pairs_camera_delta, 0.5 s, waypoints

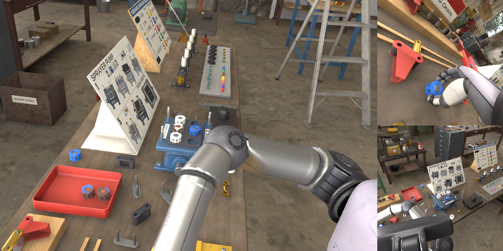R -144 369 633, -9 85 52, -73 -41 55, 34, tips 13 16 104, 20 62 105, 5 62 105, -8 34 55. Base. Camera 677, 8 -85 -52

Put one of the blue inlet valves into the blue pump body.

position x=-1 y=+0 z=+0 grip=-21 thumb thumb_x=+1 thumb_y=+18 thumb_z=-4 index index_x=-1 index_y=-10 index_z=-2 middle middle_x=+0 middle_y=-9 middle_z=-2 ring ring_x=+0 ring_y=+0 ring_z=-3 | base forward=+0 left=+0 turn_left=+0.0
